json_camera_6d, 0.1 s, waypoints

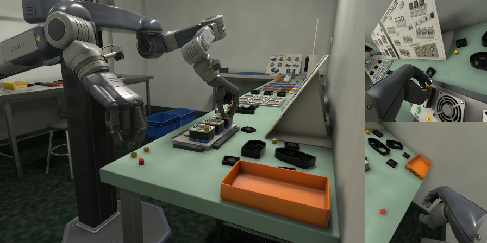R -113 37 511, 0 96 26, 88 13 -46, 23, tips 15 28 125, 23 66 126, 6 66 125, -10 40 66, -21 39 59. L 150 -27 874, 0 97 26, -95 8 -31, 7, tips 15 -36 123, 24 -59 125, 6 -57 124, -10 -40 63, -21 -39 57. Base. Camera 267, 0 -97 -26
{"right": {"position": [-0.113, 0.037, 0.511], "rotation": [0.474, -0.230, 0.850, 0.880, 0.129, -0.456], "gripper": 0.023, "thumb": [0.015, 0.028, 0.125], "index": [0.023, 0.066, 0.126], "middle": [0.006, 0.066, 0.125], "ring": [-0.010, 0.040, 0.066], "little": [-0.021, 0.039, 0.059]}, "left": {"position": [0.150, -0.027, 0.874], "rotation": [0.315, 0.247, -0.916, -0.949, 0.080, -0.305], "gripper": 0.007, "thumb": [0.015, -0.036, 0.123], "index": [0.024, -0.059, 0.125], "middle": [0.006, -0.057, 0.124], "ring": [-0.010, -0.040, 0.063], "little": [-0.021, -0.039, 0.057]}, "base": [0.000, 0.000, 0.000]}

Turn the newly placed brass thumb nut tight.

{"right": {"position": [-0.113, 0.037, 0.511], "rotation": [0.474, -0.229, 0.850, 0.880, 0.129, -0.456], "gripper": 0.022, "thumb": [0.014, 0.028, 0.124], "index": [0.023, 0.066, 0.126], "middle": [0.006, 0.065, 0.125], "ring": [-0.010, 0.040, 0.066], "little": [-0.021, 0.039, 0.059]}, "left": {"position": [0.151, -0.028, 0.873], "rotation": [-0.267, 0.252, -0.930, -0.964, -0.072, 0.257], "gripper": 0.000, "thumb": [0.016, -0.048, 0.119], "index": [0.022, -0.052, 0.123], "middle": [0.006, -0.054, 0.122], "ring": [-0.010, -0.040, 0.061], "little": [-0.020, -0.040, 0.055]}, "base": [0.000, 0.000, 0.000]}
